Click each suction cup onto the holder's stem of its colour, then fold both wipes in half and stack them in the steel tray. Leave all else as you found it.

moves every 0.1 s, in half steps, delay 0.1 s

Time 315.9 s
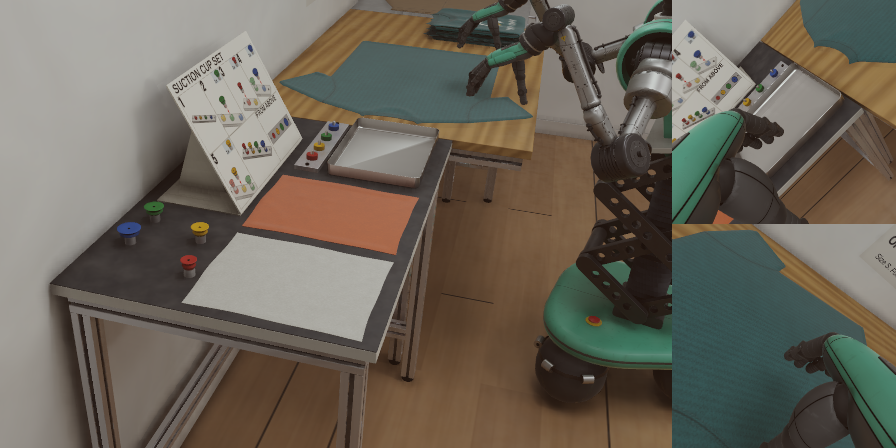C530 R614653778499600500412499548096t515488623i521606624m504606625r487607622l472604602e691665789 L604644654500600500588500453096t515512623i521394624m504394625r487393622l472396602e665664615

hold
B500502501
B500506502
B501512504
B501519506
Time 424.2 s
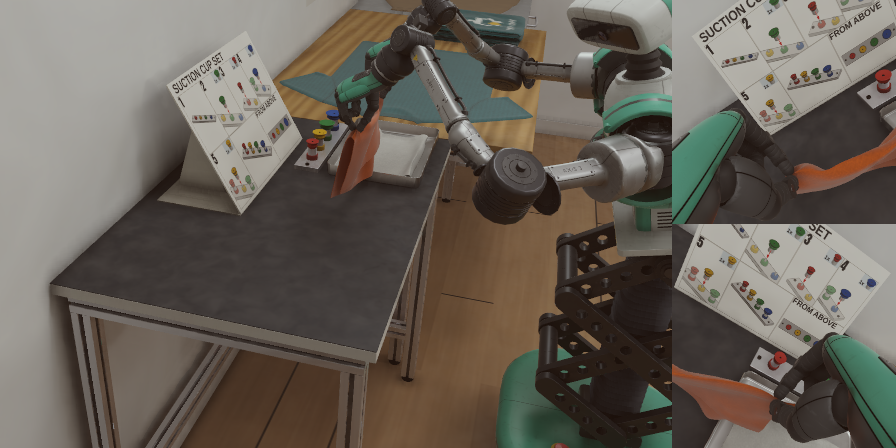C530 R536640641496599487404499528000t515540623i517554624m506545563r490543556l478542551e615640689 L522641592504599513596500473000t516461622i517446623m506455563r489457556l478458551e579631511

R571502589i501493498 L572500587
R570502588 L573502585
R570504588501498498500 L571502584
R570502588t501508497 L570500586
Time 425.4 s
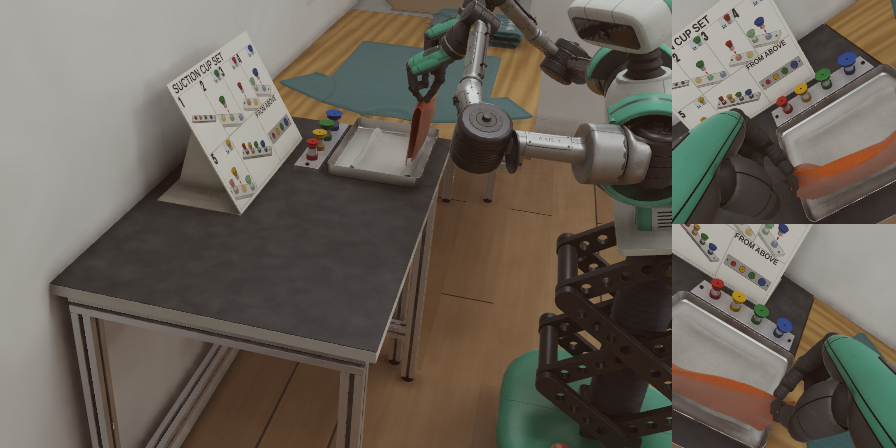C530 R571641686496599487404500527000t514540623i517554624m506545563r490543556l478542551e658643718 L558641636504599513596500473000t516461622i517446623m506455563r489457556l478458551e572625544

L501500498
hold
hold
hold
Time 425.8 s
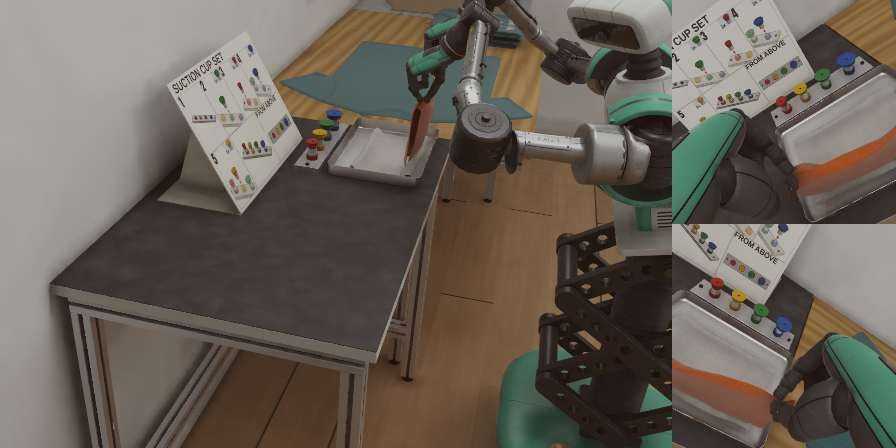C530 R571641685496599487404500527000t514540623i517554624m506545563r490543556l478542551e658643718 L558641636504599513596500473000t516461622i517446623m506455563r489457556l478458551e572626544

hold
hold
L500498500500498500500
hold
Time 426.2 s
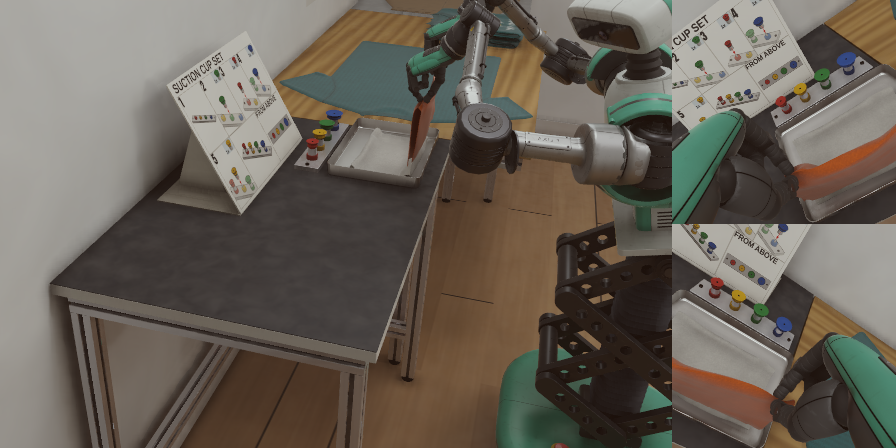C530 R571641686497599487404500527000t514540623i517554624m506545563r490543556l478542551e658643718 L558641636504599513596500473000t516461622i517446623m506455563r489457556l478458551e572626544

hold
hold
hold
hold
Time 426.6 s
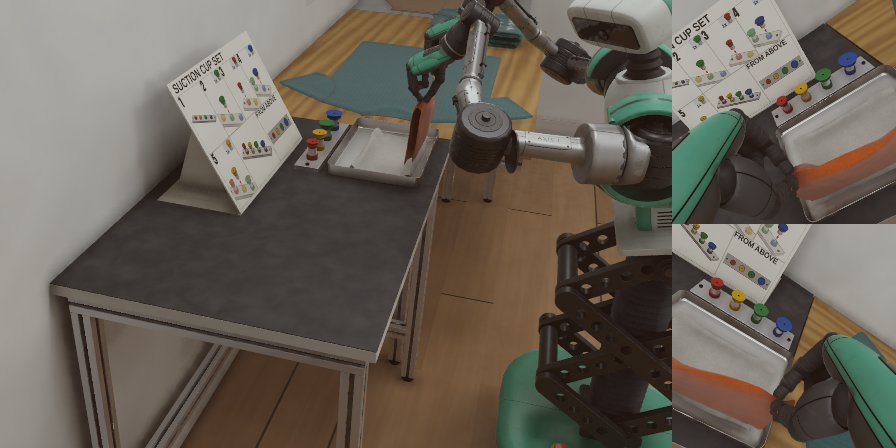C530 R571641686496599487404500527000t514540623i517554624m506545563r490543556l478542551e658643718 L558641636504599513596500474000t516461622i517446623m506455563r489457556l478458551e572625544

hold
hold
hold
hold
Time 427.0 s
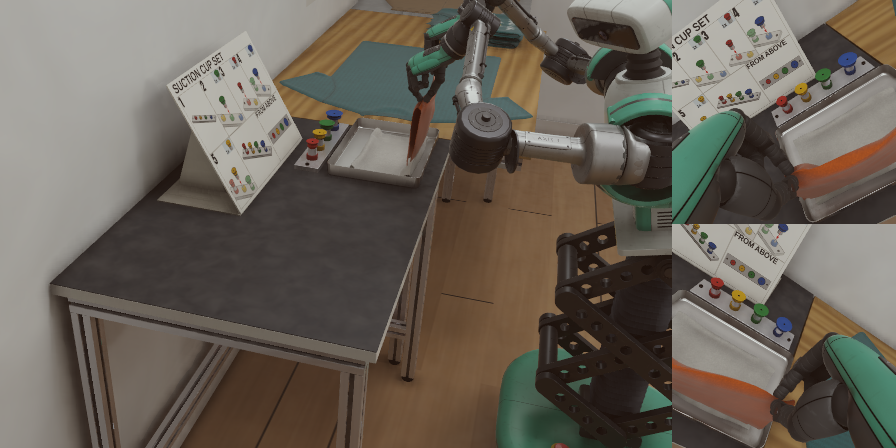C530 R571641685496599487404500527000t514540623i517554624m506545563r490543556l478542551e658643718 L558641636504599513596500474000t516461622i517446623m506455563r489457556l478458551e572625544

hold
hold
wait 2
R503496497498496499500 L513494494500496500500
R507494494498494499500 L525488486500492500500
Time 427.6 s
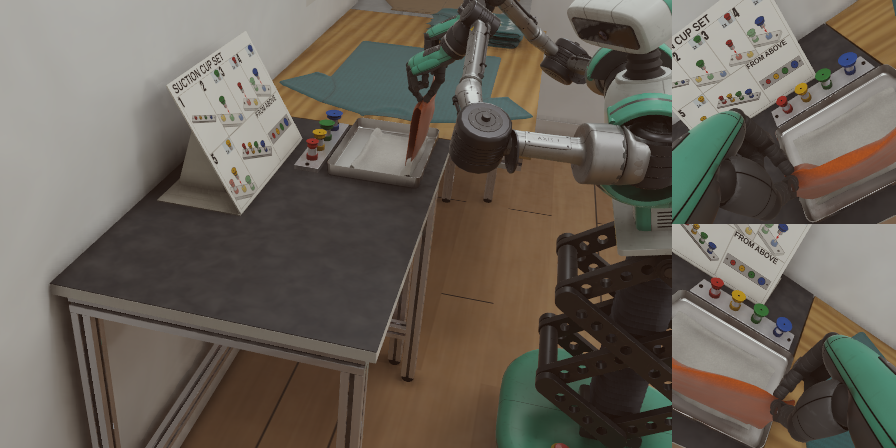C530 R571641685496599487404500527000t514540623i517554624m506545563r490543556l478542551e658643718 L558641636504599513596500474000t516461622i517446623m506455563r489457556l478458551e572625544

R511492489498490499500 L533486480500488500500e501480492
R512492485500488500500 L531492480500488500500e502470488
R504500489500498500500 L513506488500494500500e501482485
R493510495500510500500 L491522496500504500500
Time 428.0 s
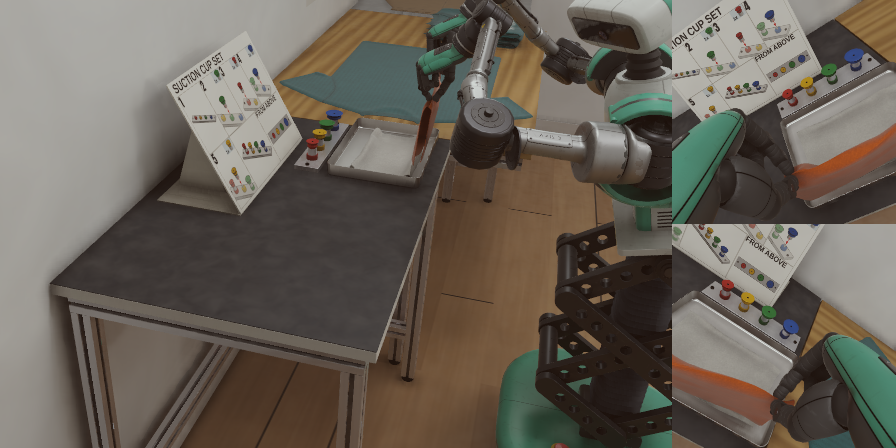C530 R573640684498599486402501521000t514540623i517554624m506545563r490543556l478542551e658643718 L563639633503599514598500480000t516461622i517446623m506455563r489457556l478458551e573622542

R487514501500518500500 L473528505500510500500
R486508503500518500500 L464522510500514500500
R492504504500516500500 L461516513500518500500
R495502502500512500500 L459514512500518500500
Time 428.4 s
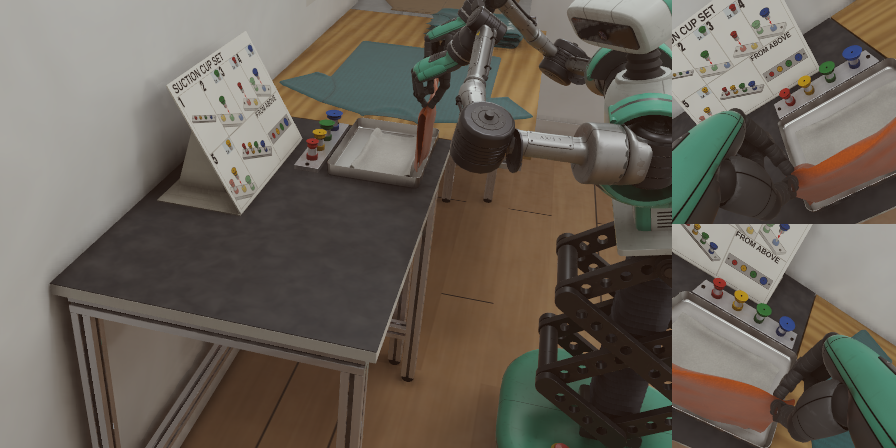C530 R571642683497599486404501530000t514540623i517554624m506545563r490543556l478542551e657644717 L559644634503599514597500475000t516461622i517446623m506455563r489457556l478458551e572624540

R496502500500508500500 L463512512500516500500
R496500500500506500500 L469510510502512501500
R497500501500504500500 L483508506502508501500
hold
